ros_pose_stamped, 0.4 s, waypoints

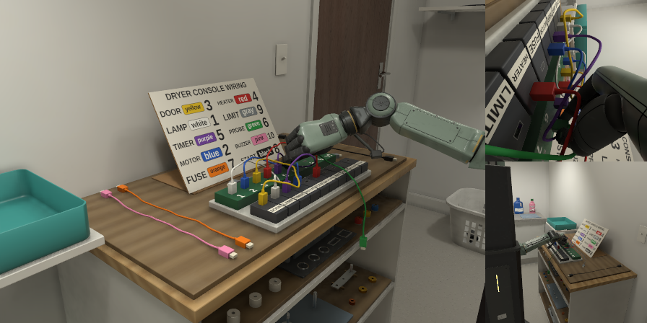R 228 -600 931, -5 -77 -64, 96 -21 16, 2, tips 16 43 148, 21 73 150, 9 54 75, -13 52 67. Base. Camera 1099 -77 1267, -74 -59 -32, -62 79 0
pose: {position: {x: 0.2281, y: -0.6005, z: 0.9314}, orientation: {x: 0.725, y: 0.543, z: -0.277, w: 0.321}}
gripper: {position: 0.0016}
thumb: {thumb_x: 0.0164, thumb_y: 0.0428, thumb_z: 0.1476}
index: {index_x: 0.0212, index_y: 0.0725, index_z: 0.1502}
middle: {middle_x: 0.0086, middle_y: 0.0545, middle_z: 0.0753}
ring: {ring_x: -0.0134, ring_y: 0.0517, ring_z: 0.0671}
base: {forward: 0.0000, left: 0.0000, turn_left: 0.000}

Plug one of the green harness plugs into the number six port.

pose: {position: {x: 0.2276, y: -0.6012, z: 0.9240}, orientation: {x: 0.726, y: 0.545, z: -0.276, w: 0.316}}
gripper: {position: 0.0000}
thumb: {thumb_x: 0.0234, thumb_y: 0.0734, thumb_z: 0.1349}
index: {index_x: 0.0274, index_y: 0.0391, index_z: 0.1352}
middle: {middle_x: 0.0085, middle_y: 0.0545, middle_z: 0.0752}
ring: {ring_x: -0.0134, ring_y: 0.0518, ring_z: 0.0670}
